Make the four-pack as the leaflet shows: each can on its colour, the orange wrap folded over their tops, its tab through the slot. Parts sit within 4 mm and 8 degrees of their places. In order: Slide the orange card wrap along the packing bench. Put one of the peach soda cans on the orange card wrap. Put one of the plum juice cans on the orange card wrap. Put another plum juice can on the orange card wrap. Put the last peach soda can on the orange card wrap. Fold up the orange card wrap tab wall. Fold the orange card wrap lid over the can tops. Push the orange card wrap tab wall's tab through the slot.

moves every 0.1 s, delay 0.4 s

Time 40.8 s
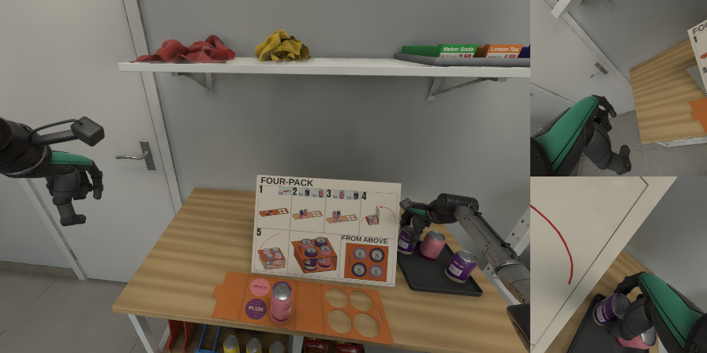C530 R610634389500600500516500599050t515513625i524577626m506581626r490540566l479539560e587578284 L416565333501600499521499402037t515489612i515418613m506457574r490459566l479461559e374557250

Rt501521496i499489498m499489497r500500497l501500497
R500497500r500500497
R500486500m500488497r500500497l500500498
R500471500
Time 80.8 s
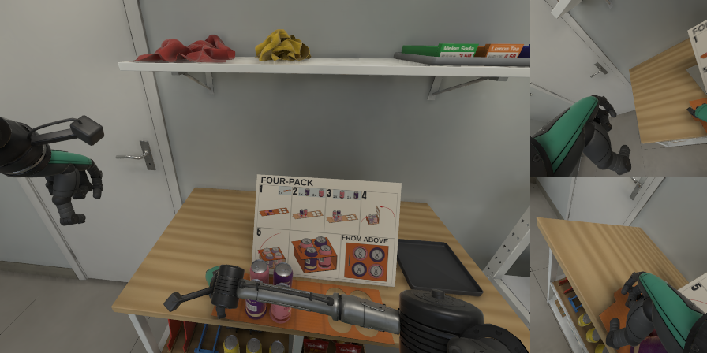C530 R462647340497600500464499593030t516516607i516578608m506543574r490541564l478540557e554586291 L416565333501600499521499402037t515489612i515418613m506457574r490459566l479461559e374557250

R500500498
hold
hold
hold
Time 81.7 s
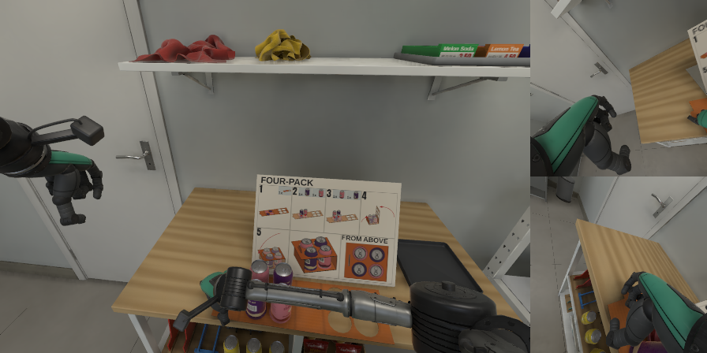C530 R462648335500600500440500580030t516516607i516578608m506543574r490541566l479539559e558584293 L416565333501600499521499402037t515489612i515418613m506457574r490459566l479461559e374557250

R500503499
hold
Rt500502499i500497500
Rt501508499i501491500
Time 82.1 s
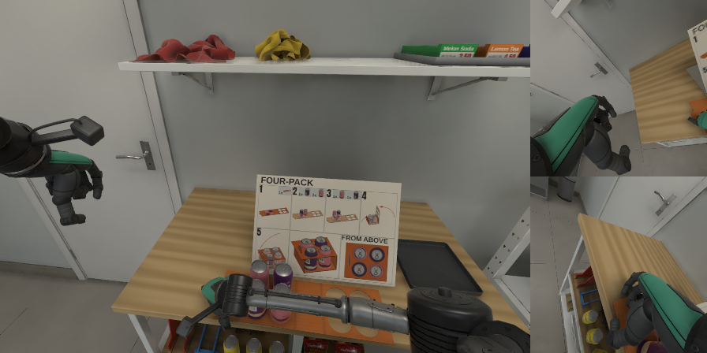C530 R462654335500600500439500580030t516516607i516579608m506543574r490541566l479539559e557586291 L416565333501600499521499402037t515489612i515418613m506457574r490459566l479461559e374557250

Rt502512499i502488500
Rt502511500i502488500
Ri501488500
Rt499497501i499500500
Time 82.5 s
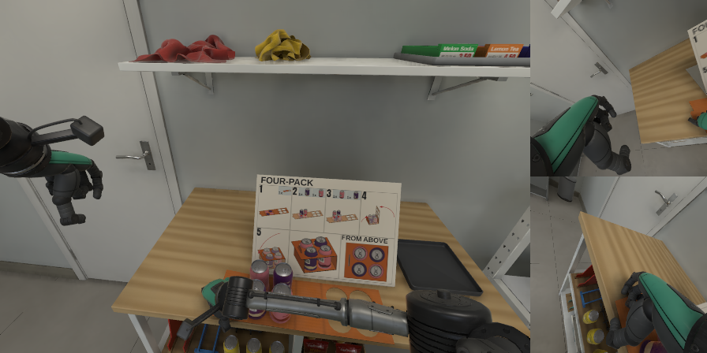C530 R462655335500600500439500579028t516517607i516577608m506543574r490541566l479539559e557586291 L416565333501600499521499402037t515489612i515418613m506457574r490459566l479461559e374557250

R501500500501500500500t499494499i500501498m500500498r500500498l500500499
R501498500507501498500i500501498m500500497r500500497l500500497
R501496500513502496500t500501499i501495499m500500497
R501494499516502496500m500500497r500500497l501500498
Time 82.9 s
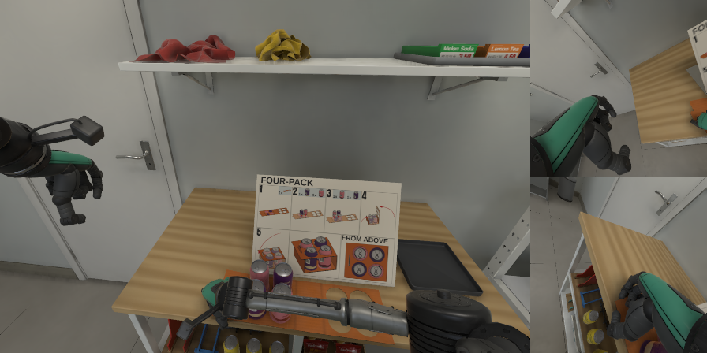C530 R462655335500600500439500579012t518527607i517565609m506543574r490541566l479539559e557586291 L416565333501600499521499402037t515489612i515418613m506457574r490459566l479461559e374557250

R502493498517503495500m500500497l501501498
R503492499518504495500r500501498e497505496
R504492499518505495500e495505496
R504492499518506496500t500501500i500497499e493506495
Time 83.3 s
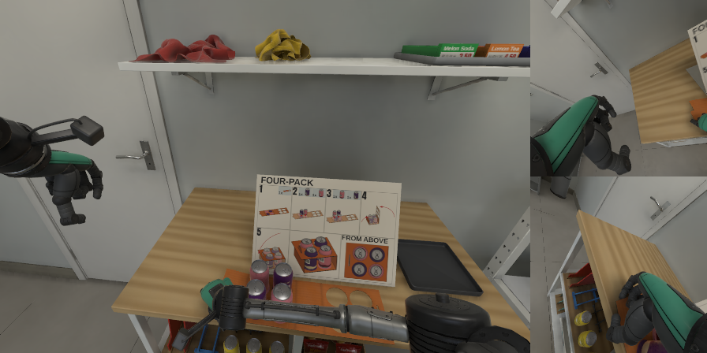C530 R462654335503599512440492580016t517523606i518565607m506543571r490540563l478539557e557587290 L416565333501600499521499402037t515489612i515418613m506457574r490459566l479461559e374557250

R504492498517507497500
R505491498516508499500t500502500
R507490498515509502500
R507490498515510504500i501497500
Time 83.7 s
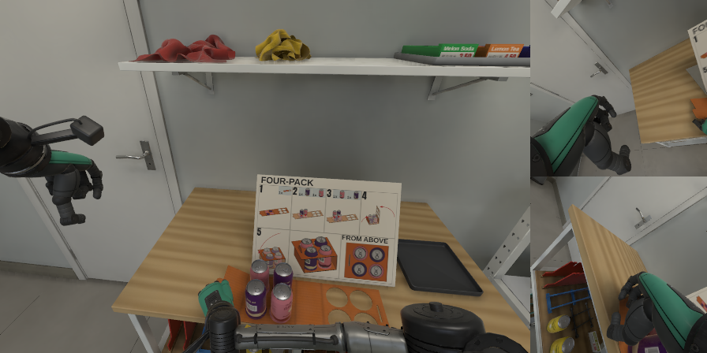C530 R464651336511593536444476579014t517525606i518564607m506543569r490541561l479540555e555589288 L416565333501600499521499402037t515489612i515418613m506457574r490459566l479461559e374557250

R508491499514511506500
R508492499513512506500t499502499
R508493499512514505500i500498499
R508494499511515504500i500498499
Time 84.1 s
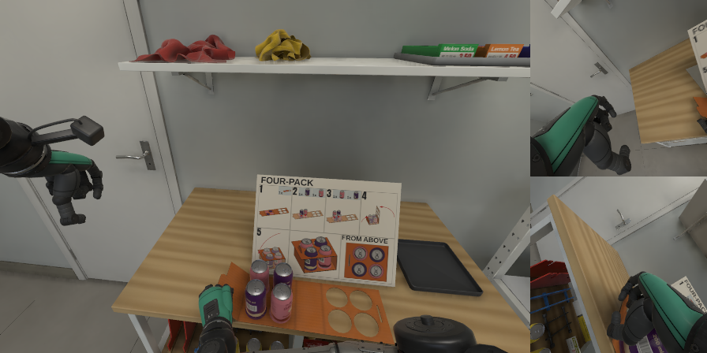C530 R466647336516583554454458578012t518526606i518562607m506543568r490541561l479540555e553593285 L416565333501600499521499402037t515489612i515418613m506457574r490459566l479461559e374557250

R508495499510516503500t500502500e481505493
R508496499508517502500t500502500i500498500r500500499e478504493
R508497499507517501500t500503500m500501499e476503492
R509498499505518500500i500497499l500500499
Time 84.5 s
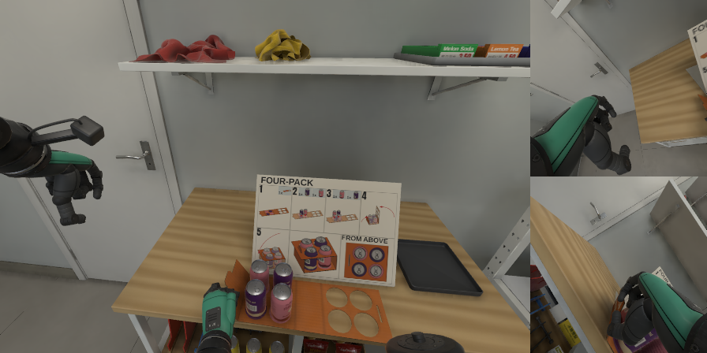C530 R469643336521573565472441576009t518527606i519560607m506543568r490541561l479540555e549596281 L416565333501600499521499402037t515489612i515418613m506457574r490459566l479461559e374557250

R510498499504517500500t499503499i500497499m500500498r500501499
R512498499502512500500m500500499
R513499499501506500500t499502499i500498500r500501499
R510500500t499502500
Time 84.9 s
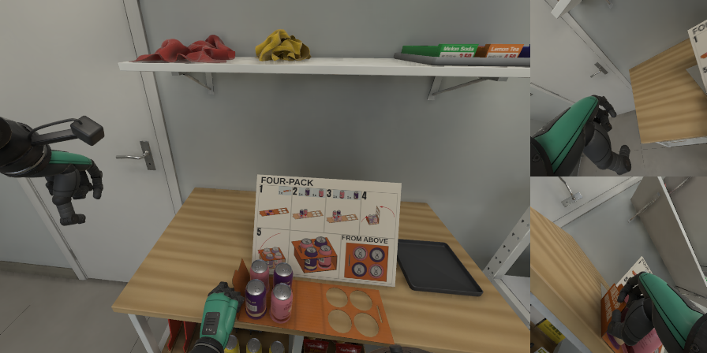C530 R473641335535566566492432573007t518529606i519558607m506544568r490541561l479540555e541598278 L416565333501600499521499402037t515489612i515418613m506457574r490459566l479461559e374557250

hold
Rt500502500
hold
Rt500502500
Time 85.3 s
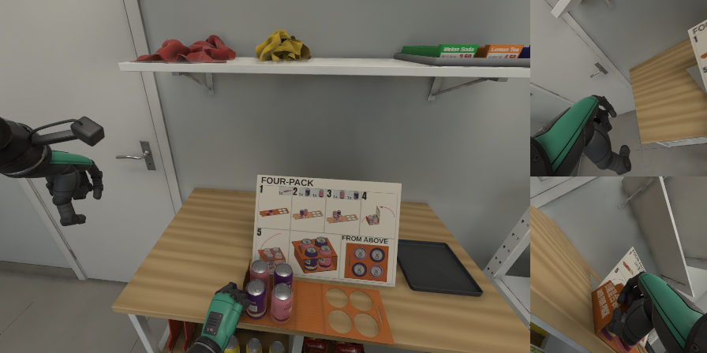C530 R478641335544564562503430571003t518532605i519556607m506544566r490542560l479540554e536599276 L416565333501600499521499402037t515489612i515418613m506457574r490459566l479461559e374557250

hold
hold
R493497495t499497501i499507501m500500505r500499504l500499504
R487494489500499500500t498491501i498512501
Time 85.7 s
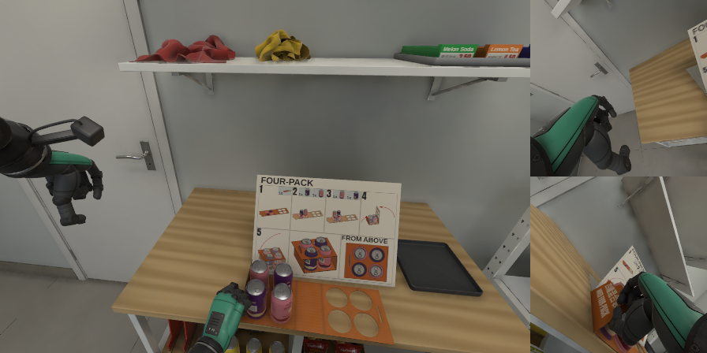C530 R478641335544564562503430571001t518534605i519555607m506544566r490542559l479540554e537599276 L416565333501600499521499402037t515489612i515418613m506457574r490459566l479461559e374557250

R486488480499497499500t497485502i498516501l500500503e497505491
R493483476497496499500t497482500i498517500m500500502r500500502l500500502e510510487
R507484479494491499500t499489501m500500503r500500502e531513486
R520489485492487498500t500496500i499506500e549512487
R528493490491484498500i500501500r500499501l501500501e557505493
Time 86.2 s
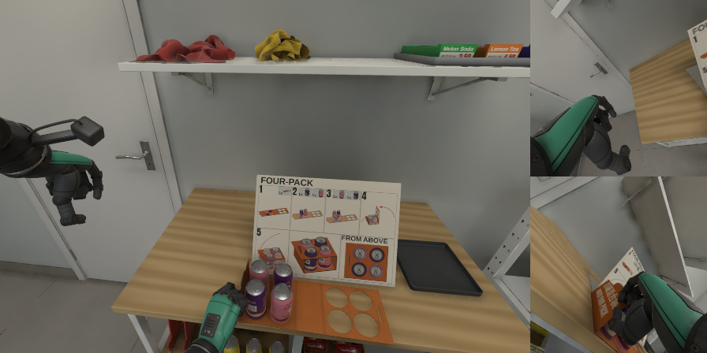C530 R476640333544565563502430571006t518531606i518561607m506544570r490541562l478539557e535599275 L416565333501600499521499402037t515489612i515418613m506457574r490459566l479461559e374557250

R529496492490483498500r500499501
R528499494490483498500
R527501493490484498500
R527501493490484498500
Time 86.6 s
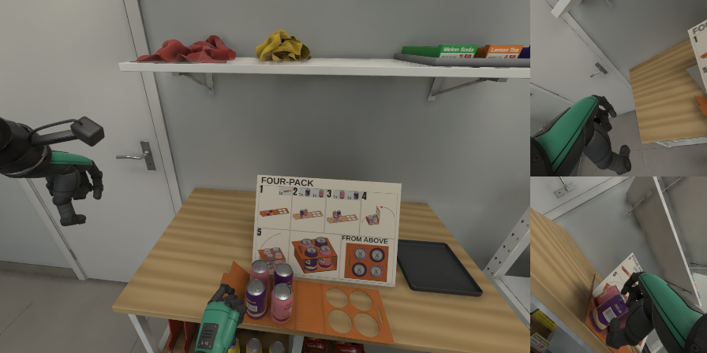C530 R477634325538569562492436576030t516516607i516578608m506544574r490541565l478539559e546604270 L416565333501600499521499402037t515489612i515418613m506457574r490459566l479461559e374557250

R528501494490483498500t500501500i500499500
R530502496490483498500e551470501
R532503497490483497500e550465500
R534504499490484497500e549460496
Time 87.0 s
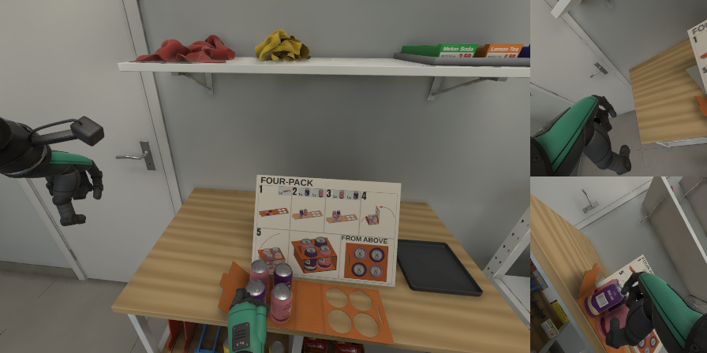C530 R488634321525577559471448580029t516516607i516577608m506544574r490540566l479539559e569601269 L416565333501600499521499402037t515489612i515418613m506457574r490459566l479461559e374557250

R537504502490484498500
R540504505490484498500
R542505507489483498500
R543506508489483498500
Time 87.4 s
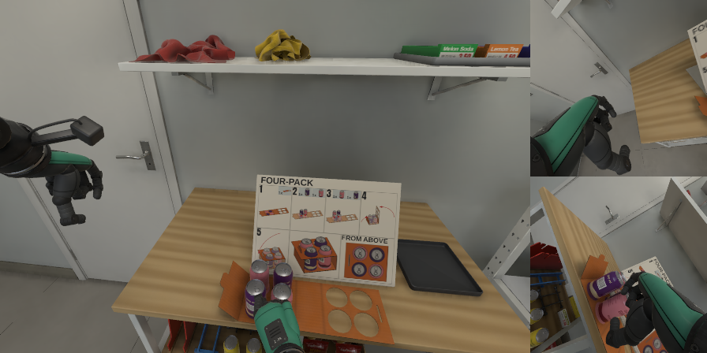C530 R500635319514584552450461577028t516517607i516577608m506544574r490540566l479539559e590589269 L416565333501600499521499402037t515489612i515418613m506457574r490459566l479461559e374557250

R544506508489483498500
R543506507489483498500
R541505507490484498500
R532503506492488499500
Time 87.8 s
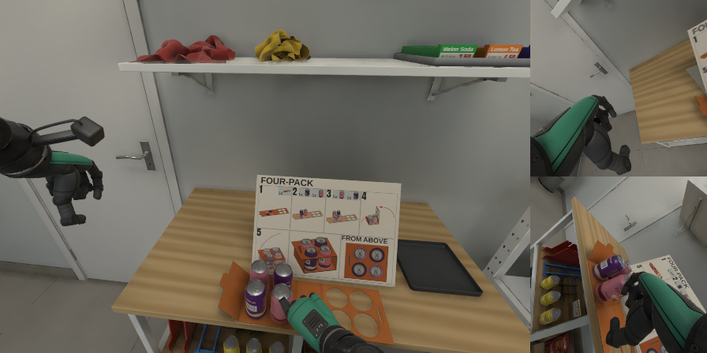C530 R516638320506591542432473568028t516517607i516577608m506544574r490540566l479539559e608570265 L416565333501600499521499402037t515489612i515418613m506457574r490459566l479461559e374557250

R523502504494491499500
R518503503495493499500
R517503503495493499500e501488504
R517503503495493499500
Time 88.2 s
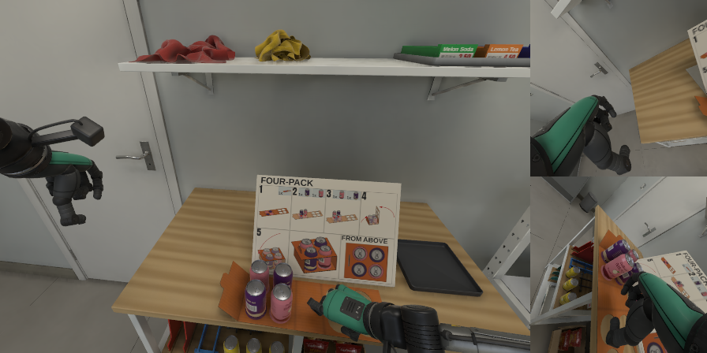C530 R534640322501596529417485553028t516517607i516577608m506544574r490540566l479539559e616554259 L416565333501600499521499402037t515489612i515418613m506457574r490459566l479461559e374557250

R519502504495493499500
R521503503494492499500
R522502503494491499500
R523503504494490499500
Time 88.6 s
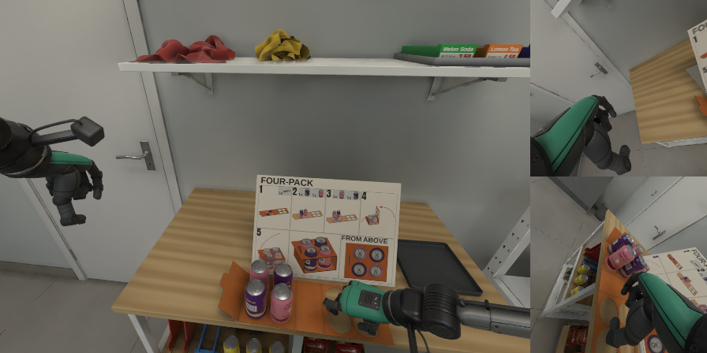C530 R543641324499598522411490545028t516517607i516577608m506544574r490540566l479539559e617549259 L416565333501600499521499402037t515489612i515418613m506457574r490459566l479461559e374557250

R530504506493487499500
R535505507491485498500
R533504507492487499500
R525503505494490499500
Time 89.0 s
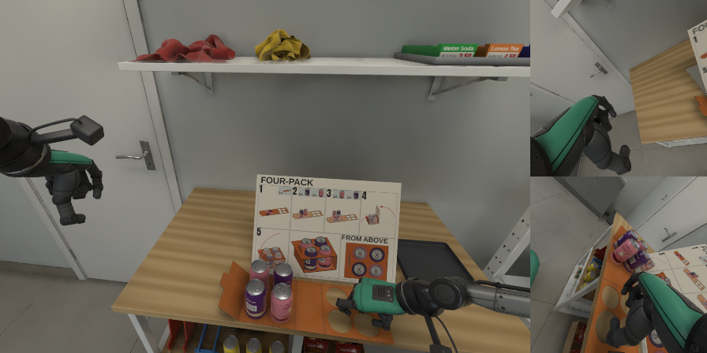C530 R551643325499599514407494535028t516517607i516577608m506544574r490540566l479539559e617547259 L416565333501600499521499402037t515489612i515418613m506457574r490459566l479461559e374557250

R514501502496494499500
hold
hold
hold
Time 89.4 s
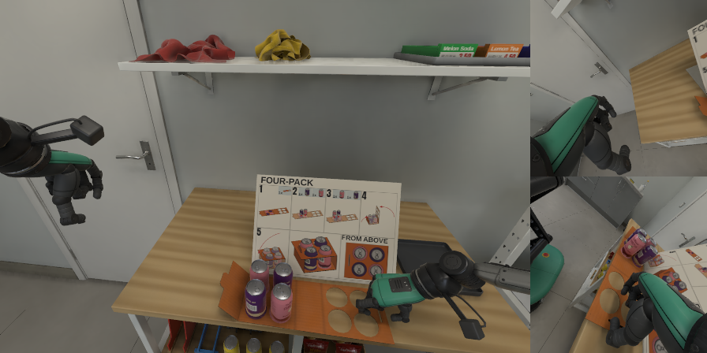C530 R564644328499600503402499518028t516517607i516577608m506544574r490540566l479539559e616548263 L416565333501600499521499402037t515489612i515418613m506457574r490459566l479461559e374557250

hold
R500502500
R499511499
R499520498500501500500
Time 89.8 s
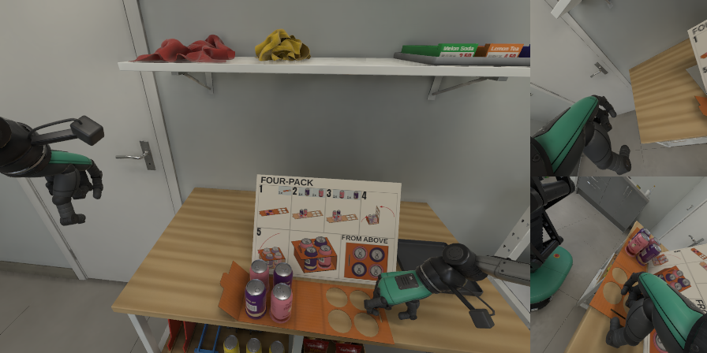C530 R568645328500600500401500513028t516517607i516577608m506544574r490540566l479539559e615549264 L416565333501600499521499402037t515489612i515418613m506457574r490459566l479461559e374557250

R499523497
R499520498
R499516499
R500512499
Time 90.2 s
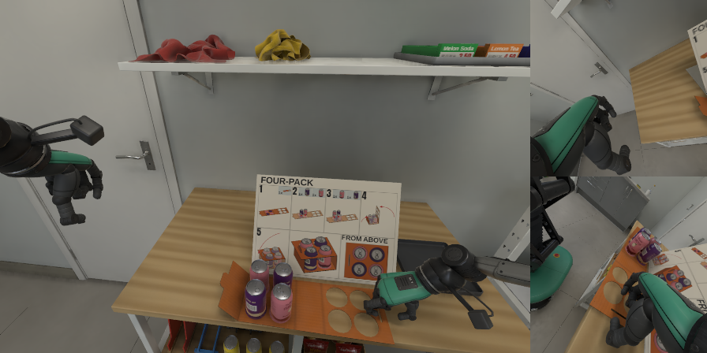C530 R568646328500600500401500513028t516517607i516577608m506544574r490540566l479539559e615549265 L416565333501600499521499402037t515489612i515418613m506457574r490459566l479461559e374557250

R500507500
R500505499
hold
hold
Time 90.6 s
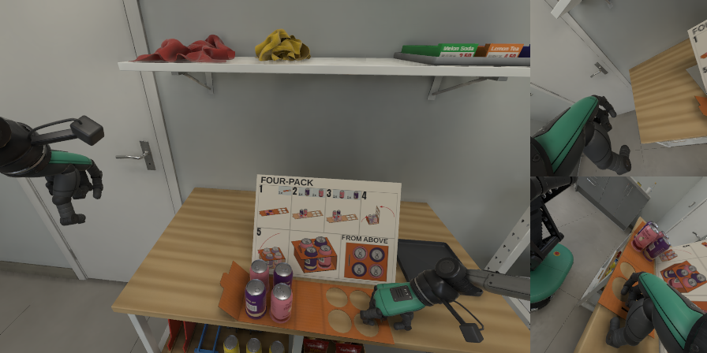C530 R567655327500600500401500514028t516517607i516577608m506544574r490540566l479539559e613553267 L416565333501600499521499402037t515489612i515418613m506457574r490459566l479461559e374557250

Rt501500500
R500506499t501503500i500498501
Rt501505500i501495501
hold
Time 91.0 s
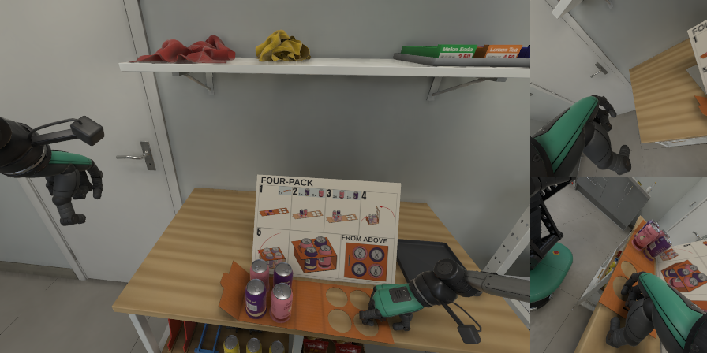C530 R567656328500600500401500514028t516517607i516576607m506544574r490540566l479539559e613553268 L416565333501600500521499402037t515489612i515418613m506457574r490459566l479461559e374557250

Ri500496501
Rt500503500i500496501
Ri500496501
Rt500498500i501496501
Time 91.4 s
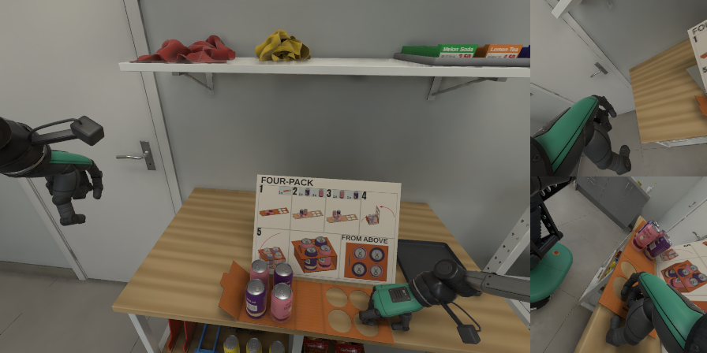C530 R567656328500600500401500514024t516520606i517574607m506544574r490540566l479539559e613553268 L416565333501600499521499402037t515489612i515418613m506457574r490459566l479461559e374557250

Ri500496501
Ri500496501
Ri500496501
Rt500498501i500496501
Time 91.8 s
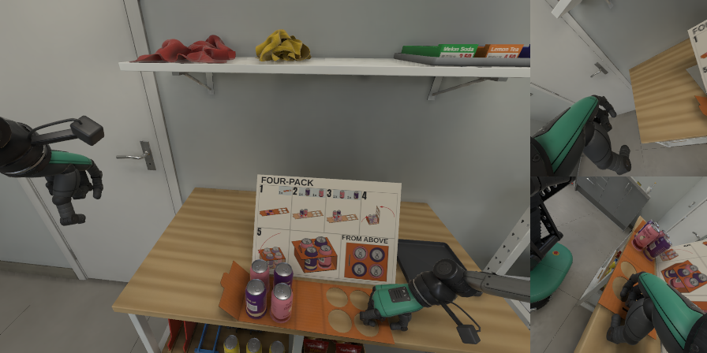C530 R567656328500600500401500514020t516522606i517570607m506544574r490540566l479539559e613554268 L416565333501600499521499402037t515489612i515418613m506457574r490459566l479461559e374557250

Ri500496501
Ri500496501
Ri500496501
Ri500496501
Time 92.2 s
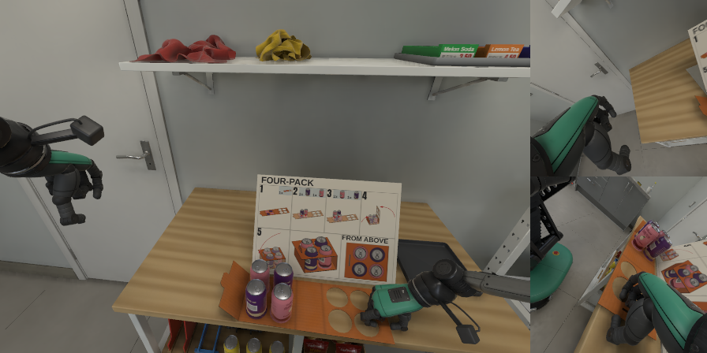C530 R567656328500600500401500514019t516521606i517567607m506544574r490540566l479539559e613554268 L416565333501600499521499402037t515489612i515418613m506457574r490459566l479461559e374557250

Ri500496501
Ri500496501
Ri500496501
Ri500496501
Rt500501500i500500501
Rt500503499i500498499m500500499r500500499l500500499
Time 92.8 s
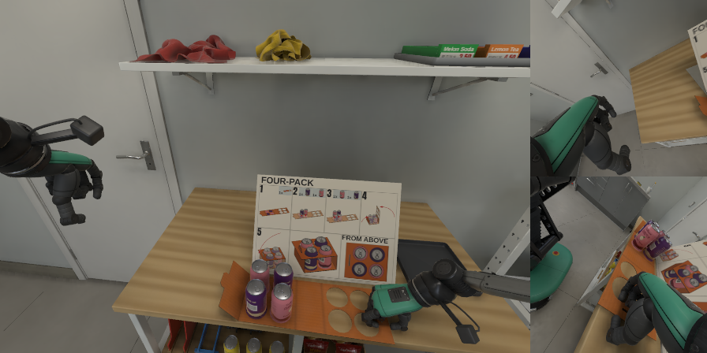C530 R567656328500600500401500514017t516520606i518561607m506544574r490540566l479539559e613554268 L416565333501600499521499402037t515489612i515418613m506457574r490459566l479461559e374557250

Rm500500497r500500497l500500497
Rt500503500i500496499
R503500498m500500497r500500497
R503494499500500498500m500500497r500501497l500501498
R501486499499500495500i501495499m500500497
R499477500499500492500l500501498
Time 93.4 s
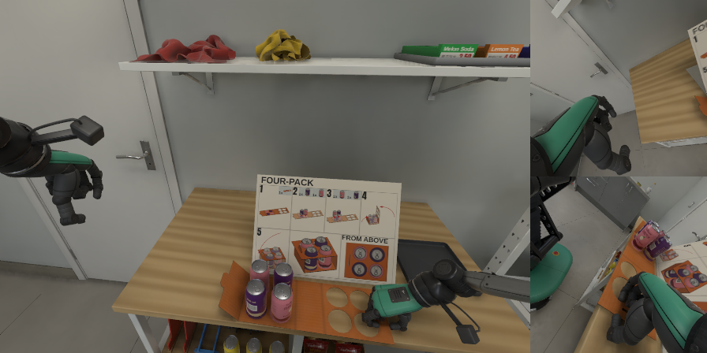C530 R567656328500600500401500514015t516522605i518561606m506544573r490540565l479539558e613554268 L416565333501600499521499402037t515489612i515418613m506457574r490459566l479461559e374557250

R496470500498500489500i501495498m500500498
R493467500498500486500r499501499
R490466501498500485500
R489467501498500486500
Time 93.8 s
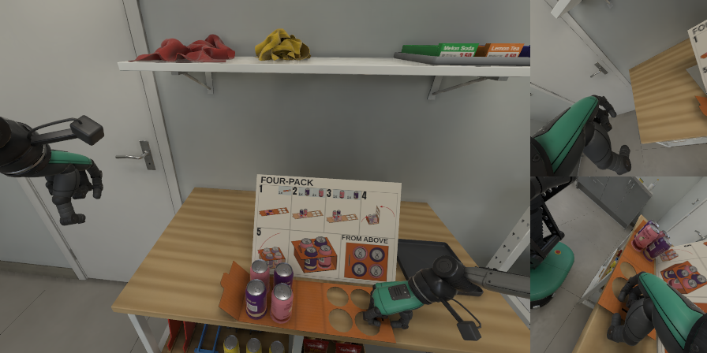C530 R567653327503600500401503514014t516523606i518561608m506544569r490541561l479540555e613552267 L416565333501600499521499402037t515489612i515418613m506457574r490459566l479461559e374557250

R487468502498500488500
R485470502499500490500
R483471503499500492500e494490513
R482473502499500492500e493491514
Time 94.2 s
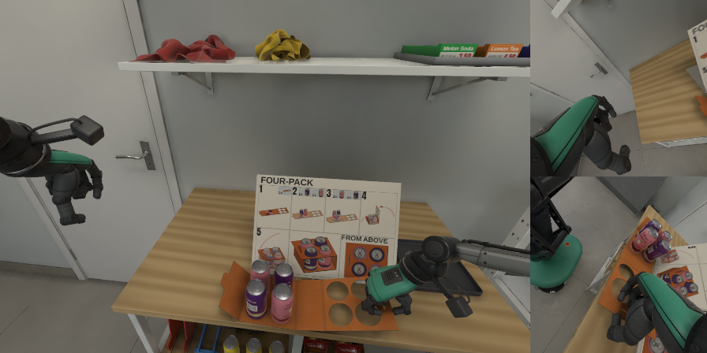C530 R565639328524597497404524513014t516524606i518561609m506544567r490542560l478541554e615547266 L416565333501600499521499402037t515489612i515418613m506457574r490459566l479461559e374557250

R485478502499500494500
R488486501499500495500i500496497
R493492501499500497500i500499499
R495494500t500499500i500501500
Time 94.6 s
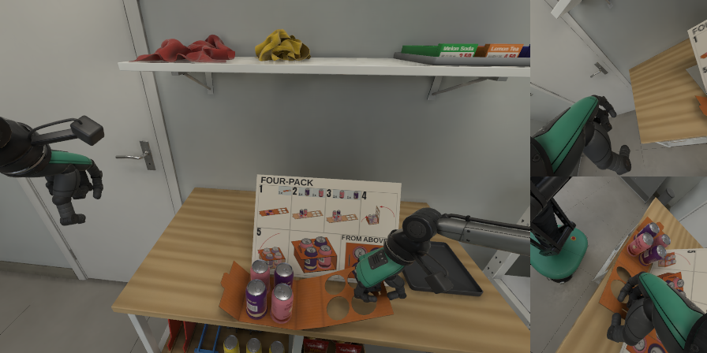C530 R559626329537593495408538512013t516524606i518560609m506544567r490542560l478541554e613544269 L416565333501600499521499402037t515489612i515418613m506457574r490459566l479461559e374557250

R497497500500500499500i500504502
R499500500500500500500t500498500i500504501
R504508499500500506500t500497500i500503500
R510517498501500512500t498494501i499507500m500500501r500500501l500500501
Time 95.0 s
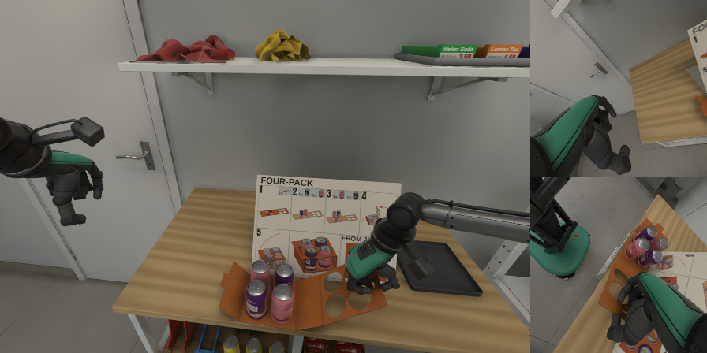C530 R555621329543590494411544512013t516523606i518558607m506544567r490542560l478541554e611542274 L416565333501600499521499402037t515489612i515418613m506457574r490459566l479461559e374557250

R514522498502500515500t496488508i498515499m500500504r500500502l500499502
R515524498503500516500t497488508m500500505l501498503
R515525497503500517500t500493505m500500505r500500502l501499503
R515526497502500517500t502501499r500500502l501499503
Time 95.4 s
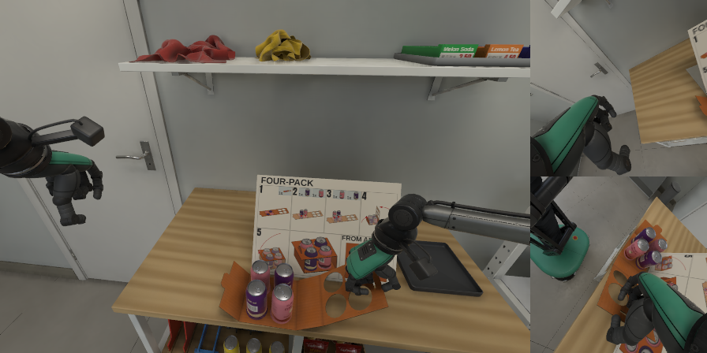C530 R555623329539592494409539512018t516520606i518563609m506544567r490542560l478541554e611542273 L416565333501600499521499402037t515489612i515418613m506457574r490459566l479461559e374557250

R515526498502500517500t502505495m500500502r500500502
R515525498503500517500t502506494r500500502
R513522498503500515500t501505495m500500501
R510518499502500512500r500499501
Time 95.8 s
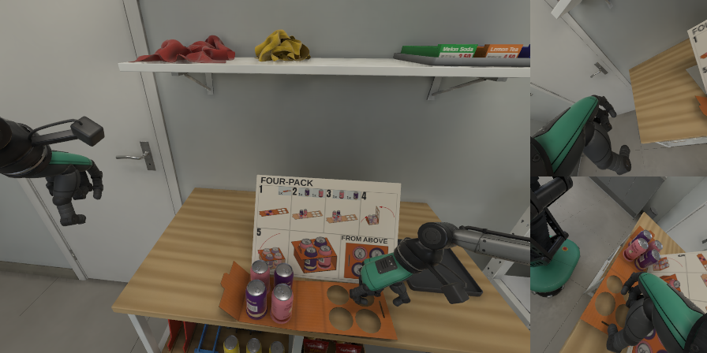C530 R559632328520598497403520513037t513509614i516577608m506544572r490541562l479539557e615545266 L416565333501600499521499402037t515489612i515418613m506457574r490459566l479461559e374557250

R505511499501500507500r500499501
R502504500501500503500
hold
Rr500500501
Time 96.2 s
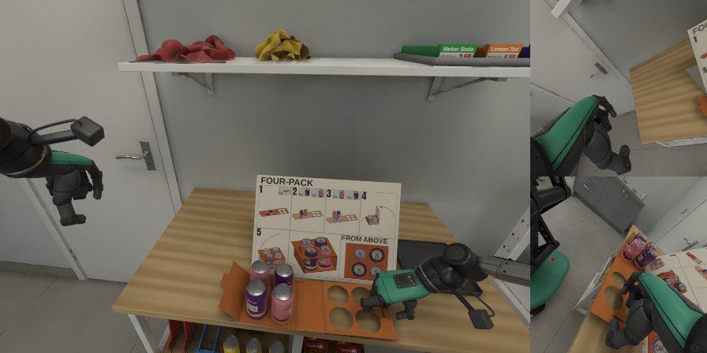C530 R565643327494600501401494514030t516515607i516578608m506544574r490541565l479539559e616548263 L416565333501600499521499402037t515489612i515418613m506457574r490459566l479461559e374557250

hold
hold
R502509499500500504500
R503517499501500508500
R499519500501500508500
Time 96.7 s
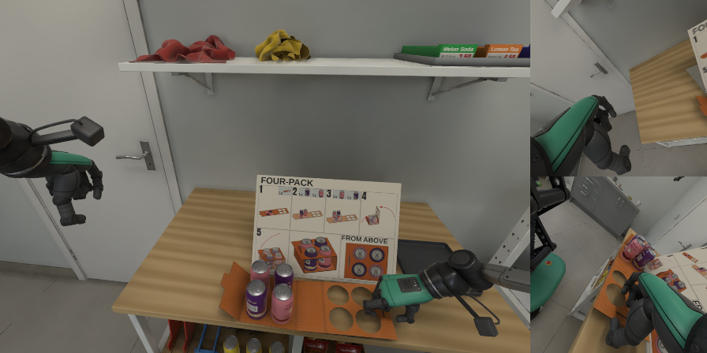C530 R566645327490599502402490514029t516516607i516578608m506544574r490540566l479539559e616550263 L416565333501600499521499402037t515489612i515418613m506457574r490459566l479461559e374557250

R492513501501500506500
R487500501501500503500
R487488501502500501500
R489478501502500500500
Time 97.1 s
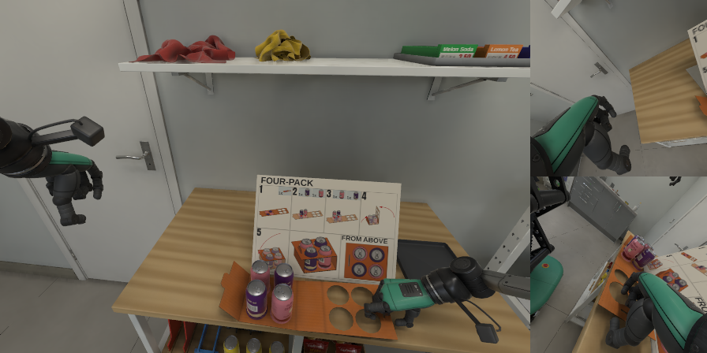C530 R566649327483599502402483514029t516516607i516578608m506544574r490540566l479539559e615552264 L416565333501600499521499402037t515489612i515418613m506457574r490459566l479461559e374557250

R491474500502501499500
R491471500502501499500
R490470500503501499500
R486467501504500498500
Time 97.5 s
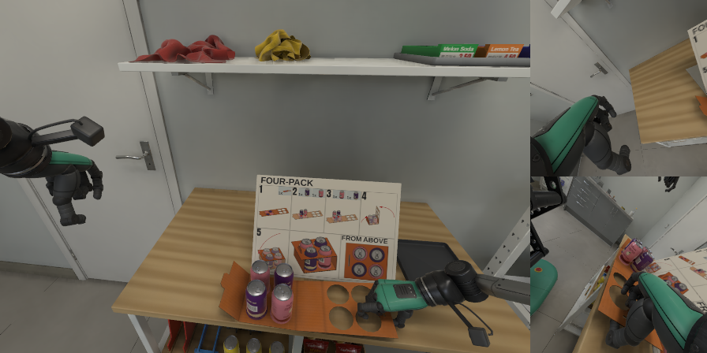C530 R561648328479598504403479513029t516516607i516578608m506544574r490540566l479539559e614554265 L416565333501600499521499402037t515489612i515418613m506457574r490459566l479461559e374557250

R481464501504500498500t499497503i499502503
R475463501504501497500
R471464501504501496500t499497503i499502503
R469465501505501495500t500496505i500503504
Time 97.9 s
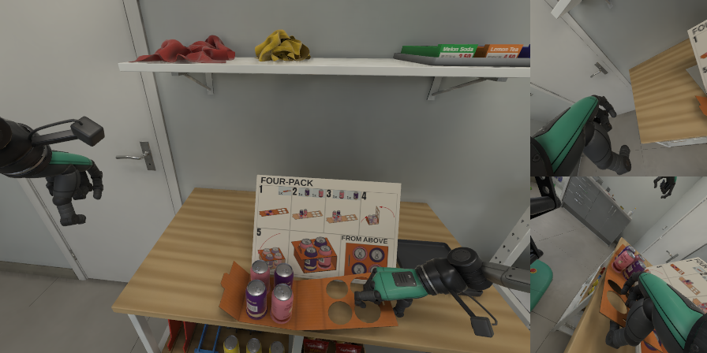C530 R558638328480598507403479514029t516516607i516578608m506544574r490540566l479539559e617549261 L416565333501600499521499402037t515489612i515418613m506457574r490459566l479461559e374557250

R468466502505501495500t499495505i500503504
R465469502505501495500t499494507i500504506
R462471502505501494500t499497504i500502503
R460474501505501493500t499496507i500504507
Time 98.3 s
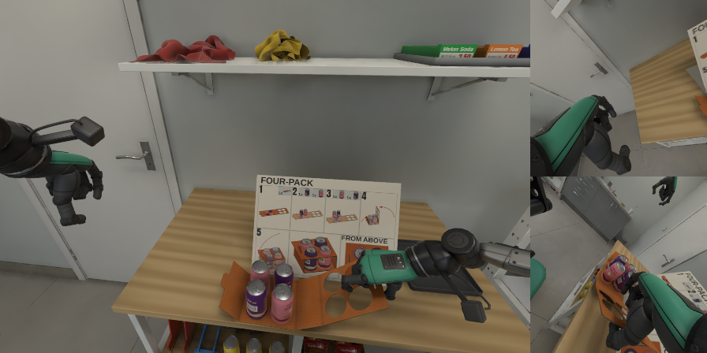C530 R547622329486598514402484513034t515513610i515580611m506544574r490540566l479539559e618545257 L416565333501600499521499402037t515489612i515418613m506457574r490459566l479461559e374557250

R459476502505501492500t499502503i500502504e489496528
R458480502504501491500t501501505i500502507e484495535
R458485503504501491500t503504503i500502503e478499539
R463491502504500492500t503499503i500506503e478500535
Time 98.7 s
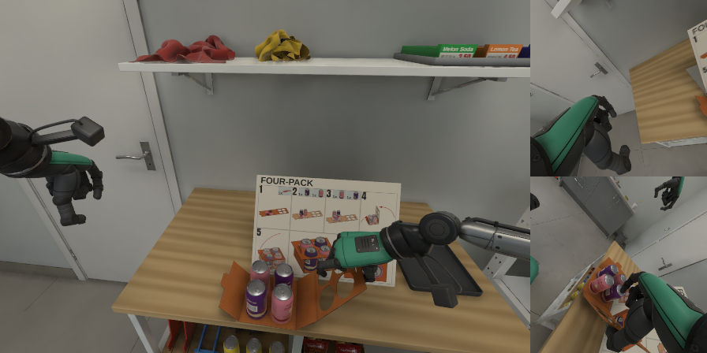C530 R533609330494597522401491513043t514506617i515585617m506544574r490540566l479539559e617544260 L416565333500600499521499402037t515489612i515418613m506457574r490459566l479461559e374557250

R471494502503500494500t499498501
R484497501t500496500i500503501
Rt503497500
Rt505498500
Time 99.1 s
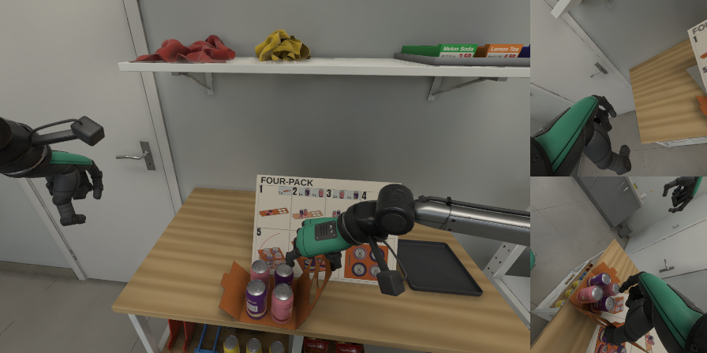C530 R516602331507596528401503514045t515506623i515589624m506544574r490540566l479539559e611543274 L416565333501600499521499402037t515489612i515418613m506457574r490459566l479461559e374557250

Rt503499500
hold
Rt499500500
Rt497500501
